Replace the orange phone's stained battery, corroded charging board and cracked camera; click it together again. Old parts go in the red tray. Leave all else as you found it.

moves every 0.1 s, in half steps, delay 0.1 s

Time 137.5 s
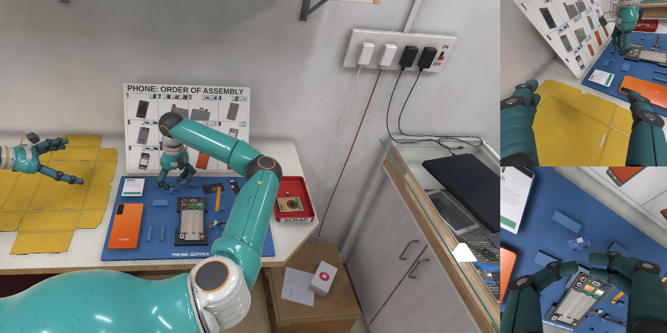C541 R463701452502600500574498567012t500485629i512514630m488515630e524646411 L391674438565551556556518419126t500575645i512426647m488426647e314645341

R489514514t500504498i500497499m500497499
Rt500500501i500500501m500500501
R500500500t500499501i500501501m500500501
Ri500501501
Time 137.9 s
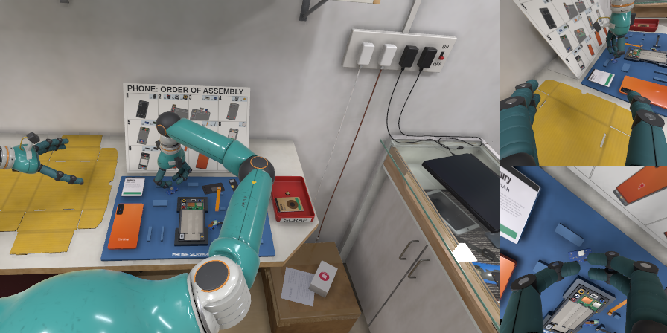C541 R462702454501600500573499568011t500486629i512513631m488514631e522647412 L391674438565551556556518419126t500575645i512426647m488426647e314645341

hold
hold
R501512499
R501524499
R500526500
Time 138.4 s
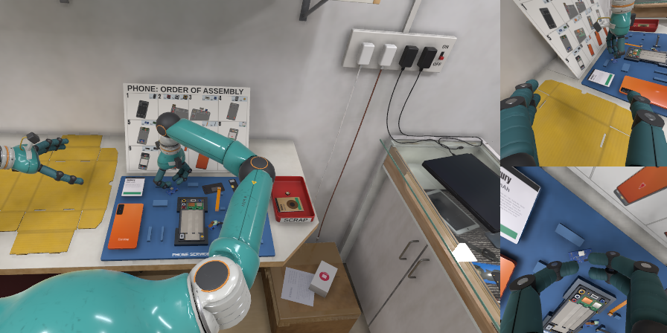C541 R462703454501600501573499568012t500485630i512514631m488514631e522648411 L391674438565551556556518419126t500575645i512426647m488426647e314645341

R500520500500498500500
R500516500
R499512499
R500506500
